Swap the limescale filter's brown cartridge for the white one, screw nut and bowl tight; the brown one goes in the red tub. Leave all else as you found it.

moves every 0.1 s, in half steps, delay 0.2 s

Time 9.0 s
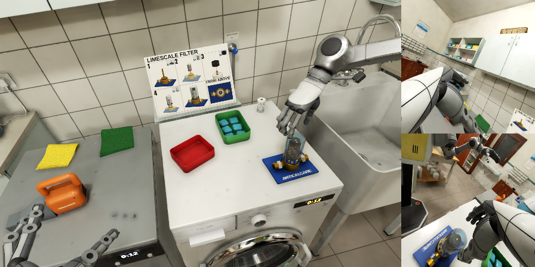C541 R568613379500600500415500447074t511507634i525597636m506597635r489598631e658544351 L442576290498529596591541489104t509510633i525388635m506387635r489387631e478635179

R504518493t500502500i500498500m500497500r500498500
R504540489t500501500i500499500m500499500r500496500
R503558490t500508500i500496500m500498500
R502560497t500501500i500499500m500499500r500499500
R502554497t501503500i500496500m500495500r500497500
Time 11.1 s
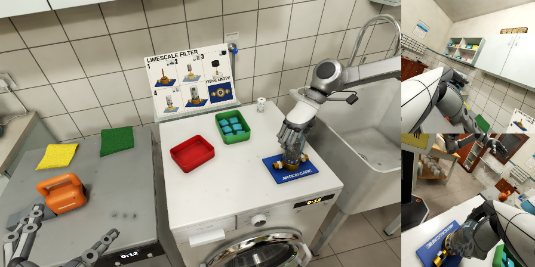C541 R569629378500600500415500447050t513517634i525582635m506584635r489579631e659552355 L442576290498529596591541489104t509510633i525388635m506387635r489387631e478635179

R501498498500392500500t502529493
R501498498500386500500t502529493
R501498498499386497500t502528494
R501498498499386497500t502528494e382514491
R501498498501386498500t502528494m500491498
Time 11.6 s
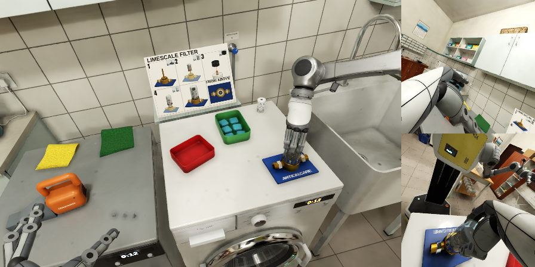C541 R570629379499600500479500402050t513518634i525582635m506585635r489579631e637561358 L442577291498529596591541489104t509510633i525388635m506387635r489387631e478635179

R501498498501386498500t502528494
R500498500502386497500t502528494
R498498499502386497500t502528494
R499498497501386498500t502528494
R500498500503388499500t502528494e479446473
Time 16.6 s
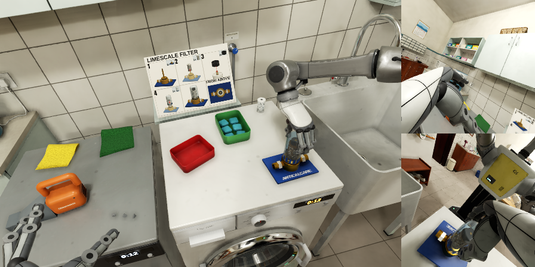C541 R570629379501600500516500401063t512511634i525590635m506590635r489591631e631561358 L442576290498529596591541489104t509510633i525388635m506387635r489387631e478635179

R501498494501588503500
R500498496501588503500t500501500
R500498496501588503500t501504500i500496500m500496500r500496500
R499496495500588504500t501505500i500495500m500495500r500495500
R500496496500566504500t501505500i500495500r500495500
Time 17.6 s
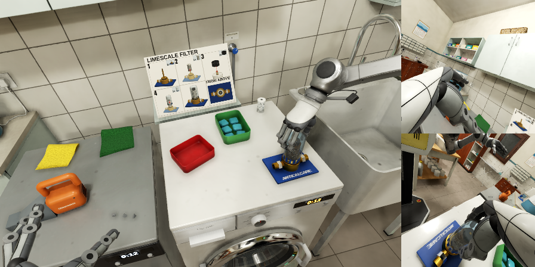C541 R569629378501600500415501447054t512513634i525582635m506584635r489582631e659552355 L442577290498529596591541489104t509510633i525388635m506387635r489387631e478635179

Rt501519498i499492499m500494499
R503498499500472500500t502523497i499488498m499493499
R503498499500428500500t501521497m500493499
R503498499500398500500t501521496i499485497m500490498r500498500e408536518
R503498499500388500500t501521496
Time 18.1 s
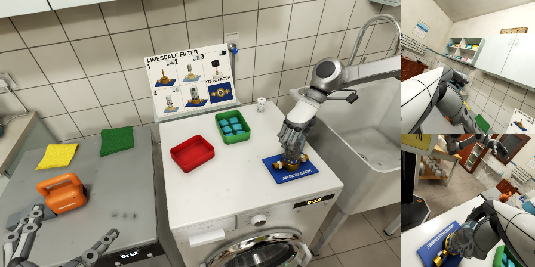C541 R570629378501600500423500436050t513517634i525582635m506585635r489578631e654555356 L442576290498529596591541489104t509510633i525388635m506387635r489387631e478635179

R503498499500386500500t501521496
R503498502501388498500t501522496i498487498
R502498501501388498500t501522496
R502498501501388498500t501522496r500497499e403492480
R500498500501386498500t501522496
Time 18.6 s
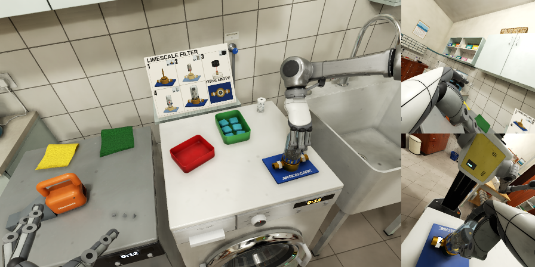C541 R570629379499600500511500401050t513517634i525581635m507584635r489577632e629561357 L442577290498529596591541489104t509510633i525388635m506387635r489387631e478635179

R500498500502386497500t501523496
R500498500502386497500t501523496m500492498
R500498500501388498500t501523496
R498498499501388498500t501523496
R498498499503386499500t501523496e503440476
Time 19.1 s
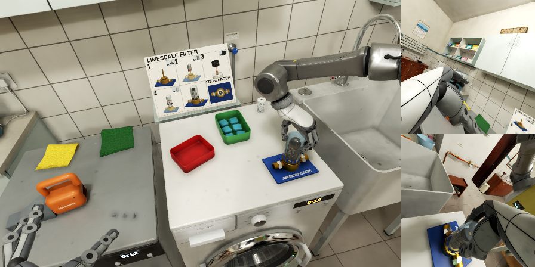C541 R570628380499600500590500456050t513516634i525581635m507583635r489576631e616553351 L442577290498529596591541489104t509510633i525388635m506387635r489387631e478635179

R499498497502386501500t501523496r500499500
R499498497500388500500t500523496
R499498497501388498500t500523496
R500498496500386500500t500523496
R500498496500386500500t500523496i499488498e573464494
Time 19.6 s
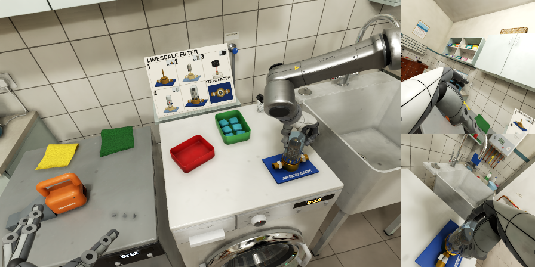C541 R568628380500600500585501553050t513516634i525581635m507583635r489576631e623539347 L442577290499528596591541489104t509510633i525388635m506387635r489387631e478635179

R503498495502388501500t500523496
R503498495502388501500t500523496
R503498495499390502500t500522496
R505498496499416502500t500511499i499494499m500497499
R505498496501458503500t500499500i499500500m500500501r500501500
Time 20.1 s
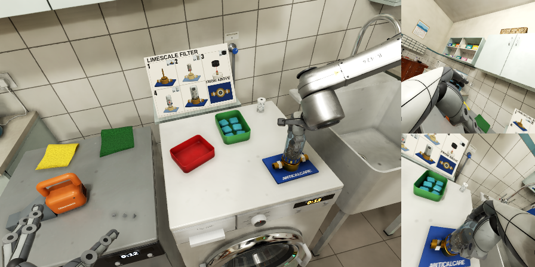C541 R568628379501600500501500600050t513516634i525581635m507583635r489576631e646535348 L442577290499528596591541489104t509510633i525388635m506387635r489387631e477635179

R504498498i500501500m500501500e510498499
R503498499500498500500
Rt500499500i500501500m500501500r500501500
Ri500501500m500502500r500502500
Rt499496500i500506500m500505500r500506500
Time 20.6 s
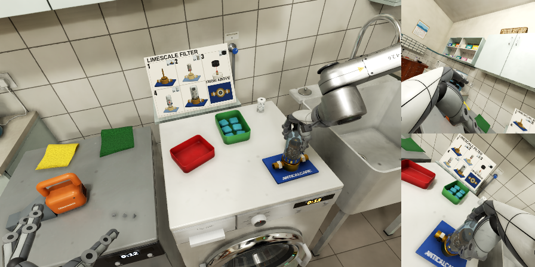C541 R568628379500600500473500596054t513514634i525582636m507585635r489577631e651535348 L442577290499528596591541489104t509510633i525388635m506387635r489387631e478635179

Rt499496500i500507500r500510500
R502498497r500511500
Rt500501500
hold
R503498499500512500500
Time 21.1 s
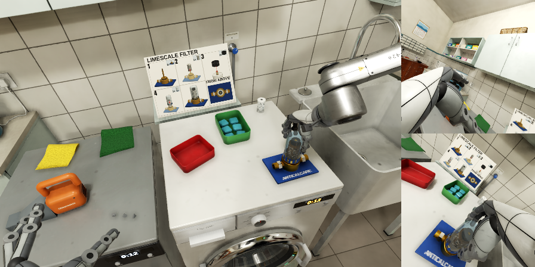C541 R568628379500600500473500596064t512510634i525589636m507590635r489587631e651535348 L442576290498529596591541489104t509510633i525388635m506387635r489387631e478635179

R502498501500552500500
R502500501500592500500
R500500500500610500500
R502498501501612498500e395510494
R506498501501612498500
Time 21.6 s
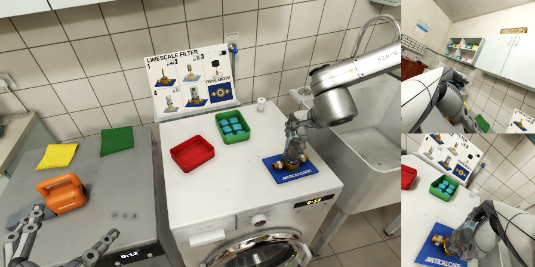C541 R568628379499600499517501599063t512511634i525590635m507590635r489590631e637535347 L442576290498529596591541489104t509510633i525388635m506387635r489387631e478635179

R506498501501612498500
R507500500501612498500
R505500499499612497500
R506500497498612499500
R506500497500612500500e470556515
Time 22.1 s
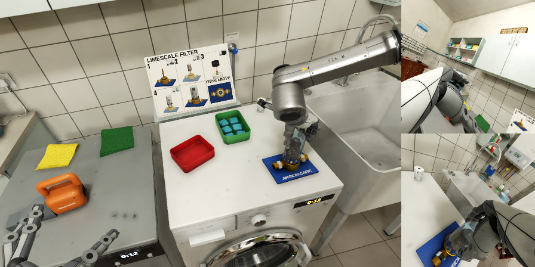C541 R569628380499600500592500539063t512511634i525590635m507590635r489590631e619543348 L442576290498529596591541489104t509510633i525388635m506387635r489387631e478635179

R506500497500612500500
R505498496500612500500
R505500496500612500500
R506500497500612500500
R506500494499612502500
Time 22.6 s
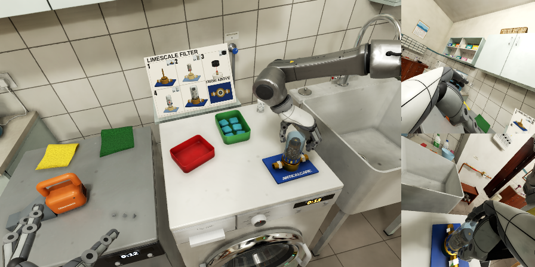C541 R570628380500600501582500443063t512511634i525590635m507590635r489590631e618557353 L442576290498529596591541489104t509510633i525388635m506387635r489387631e478635179

R506498494499612502500e571516521
R504498493499612502500e586500516
R501498494498614503500e598492511
R500498496500614504500
R502498497500614504500t500503500i500498500m500497500r500498500
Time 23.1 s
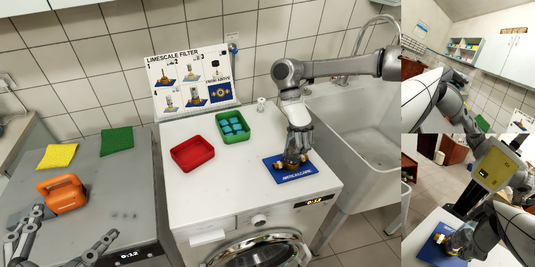C541 R570628379502600501496501400063t512511634i525590635m507590635r489590631e637559358 L442576290499529596591541489104t509510633i525388635m506387635r489387631e478635179

R500496496500612504500t501505500i500495500m500495500r500495500
R500496496498600503500t501505500m500495500
R502496497498560503500t501505500i500495500m500495500r500495500
Rt500499500i500495500m500499500r500495500
Rt500499500i500495500r500495500
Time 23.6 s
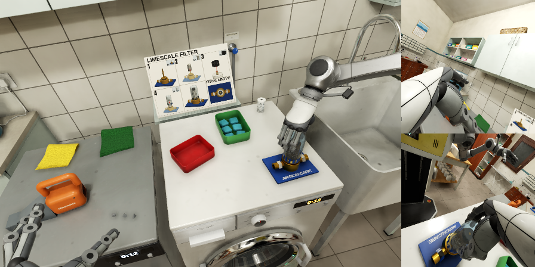C541 R569628378502600499417501444055t513514634i525585636m507586636r489586631e659552355 L442576290499528596591541489104t509510633i525388635m506387635r489387631e478635179

Ri500495500r500495500
R503498499502488501500t501508499i499497499m500497499
R504498500502448501500t501517498i499493499m500495499e455520513
R504500500500408500500t502524496i499489498m500493498
R503498502500390500500t501522496i499488498
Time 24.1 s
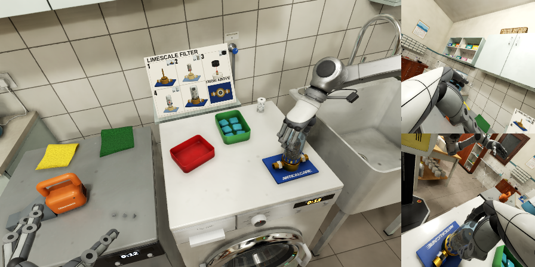C541 R569628378500600500417500445054t513514634i525582636m507585636r489579631e659553355 L442576290498528596591541489104t509510633i525388635m506387635r489387631e478635179

R502498501500388500500t501522496i499486497m500491498r500498500
R503498499501388498500t501521496
R503498499501386498500t501521497i499486498e387510491
R502498501502386497500t501522496i499487498
R500498500502388497500t501523496
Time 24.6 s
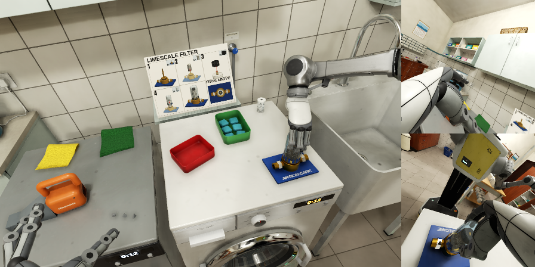C541 R570628379499600500503500400050t513516634i525581635m507584635r489578631e631561358 L442577290498529596591541489104t509510633i525388635m506387635r489387631e478635179

R500498500502388497500t501523496
R500498500501388498500t501523496i498488498
R500498500501386498500t501523496e463452471
R501498498501386498500t501523496
R499498497503388499500t501523496
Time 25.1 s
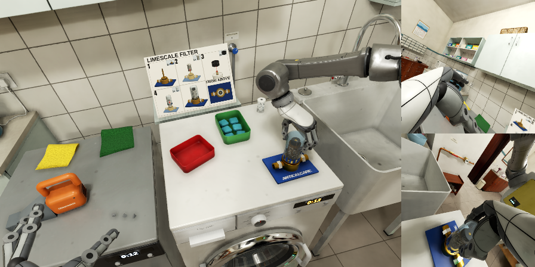C541 R570628380499600500586501449050t513516634i525581635m507584635r489577631e617554352 L442577290498529596591541489104t509510633i525388635m506387635r489387631e478635179

R499498497503388499500t501523496
R499498497501386498500t501523496
R500498496501386498500t501523496e540448487
R502498497500388500500t501523496
R502498497500388500500t501523496
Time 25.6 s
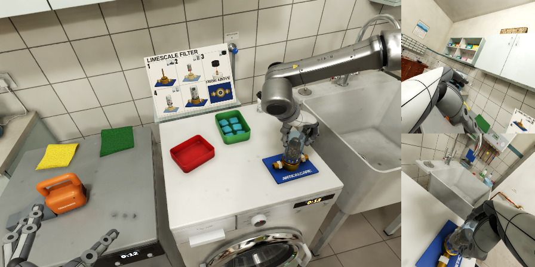C541 R568628380500600500589500546050t513516634i525581635m507584635r489577631e622540347 L442577290499528596591541489104t509510633i525388635m506387635r489387631e478635179

R503498495500388500500t501523496e583472498
R503498495501388503500t501523496
R503498495501386503500t501523496
R503496495502400501500t501523496
R505492496502440501500t501523496
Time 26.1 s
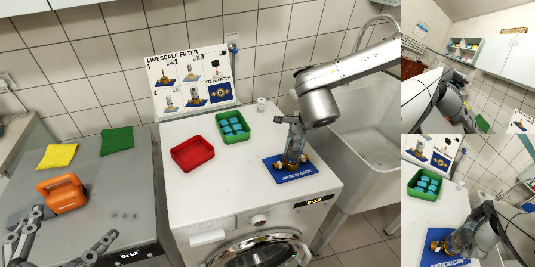C541 R568628379500600500509500600050t513516634i525581635m507584635r489577631e644535348 L442576290499528596591541489104t509510633i525388635m506387635r489387631e477635179

R502490497t501523496
Rt501523496
R501494498499500502500t501523496
Rt501523496
Rt501523496
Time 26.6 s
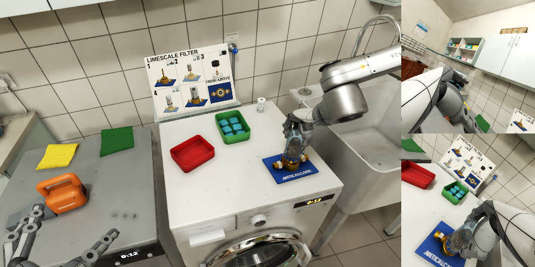C541 R568626379500600500473500596050t513516634i525581635m507584635r489577631e653536348 L442577290499528596591541489104t509510633i525388635m506387635r489387631e478635179

Rt501523496
Rt501523496
Rt501523496
Rt501523496
R501480498500502500500t501523496e495486492
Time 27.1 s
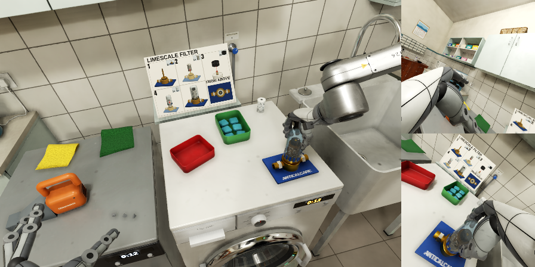C541 R568626379500600500473500596050t513516634i525581635m507584635r489577631e653536348 L442577290498529596591541489104t509510633i525388635m506387635r489387631e478635179

R501456498500506500500t501523496
R502424497500508500500t501523496
R502402497500510500500t501522496r500496499
R496390495500514500500t500522496
R483394493500516500500t500522496
